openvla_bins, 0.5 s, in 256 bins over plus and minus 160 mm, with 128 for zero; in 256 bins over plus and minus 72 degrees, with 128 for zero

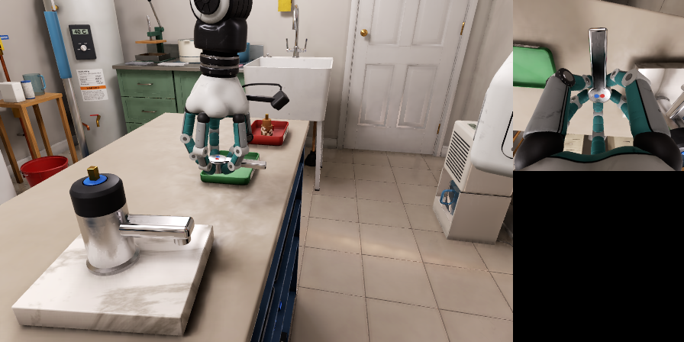R -69 -16 575, -8 90 43, -85 16 -49, 29, tips 0 -23 145, 24 -7 145, 14 18 145, -13 17 145, -19 -6 145. Base. Camera 333, -1 -90 -43

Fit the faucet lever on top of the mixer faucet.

89 95 58 127 133 126 23 128 128 128 128 127 129 127 128 128 128 128 128 128 128 128 128 128 128
